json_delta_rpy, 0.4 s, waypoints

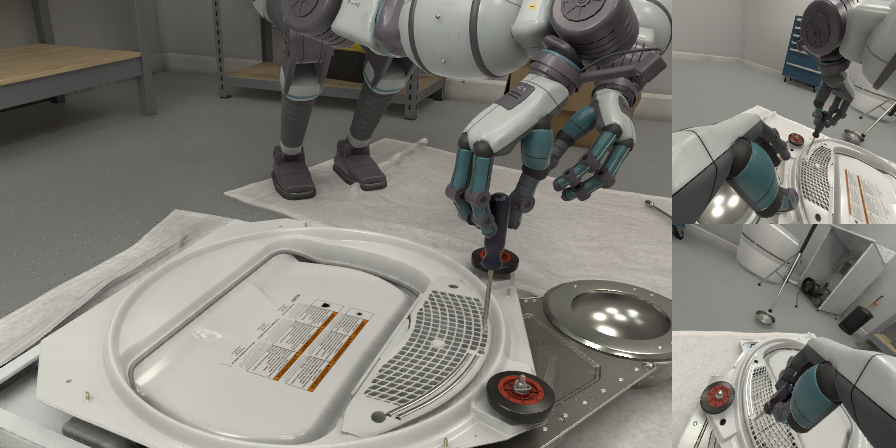R 958 -93 301, 1 1 -100, -4 -100 -1, 15, tips 22 39 153, 33 76 154, 9 74 154. L 825 96 284, -7 -71 -70, -100 9 0, 46, tips 21 -25 153, 34 -91 155, 9 -92 154. Camera 1542 -504 600, -86 30 -41, 33 94 0

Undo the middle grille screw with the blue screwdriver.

{"right": {"position": {"x": 4.2, "y": -0.7, "z": -6.4}, "rotation": {"roll": -1.0, "pitch": 1.0, "yaw": -2.0}, "grip": 0.01, "thumb": {"thumb_x": 1.9, "thumb_y": 23.6, "thumb_z": -8.0}, "index": {"index_x": -2.1, "index_y": -12.4, "index_z": -4.0}, "middle": {"middle_x": -0.6, "middle_y": -9.9, "middle_z": -4.8}}, "left": {"position": {"x": -0.1, "y": -0.4, "z": 0.0}, "thumb": {"thumb_x": 0.2, "thumb_y": 0.5, "thumb_z": 0.0}, "index": {"index_x": 0.0, "index_y": -0.1, "index_z": 0.0}, "middle": {"middle_x": 0.0, "middle_y": -0.1, "middle_z": 0.0}}}
